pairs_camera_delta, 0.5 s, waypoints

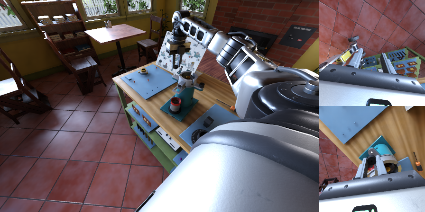R 93 -229 648, -1 68 73, 94 -24 23, 24. L -392 233 246, 0 69 73, -21 -71 67, 52. Base. Head -42 47. Camera 1342, 0 -68 -73

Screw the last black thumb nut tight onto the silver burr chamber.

R: position x=+1 y=+25 z=+27 rotation rx=-0.1 ry=+12.2 rz=+12.9 grip=-10 | L: position x=+0 y=+0 z=+0 | base forward=+0 left=+0 turn_left=+0.0
